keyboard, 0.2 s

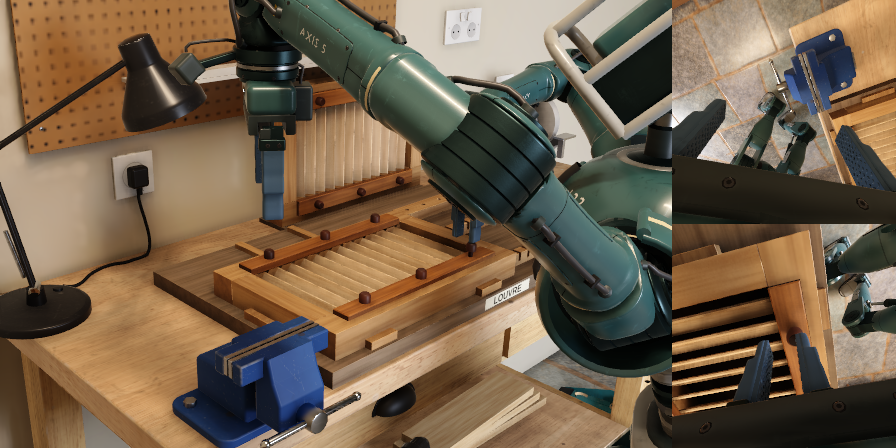R 232 498 1277, 0 100 0, 70 0 -72, 24. L -67 274 820, 0 100 0, -15 0 99, 110. Base. Camera 621, 1 36 93, 100 -2 0

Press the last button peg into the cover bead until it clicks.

R> a2 f9 w2
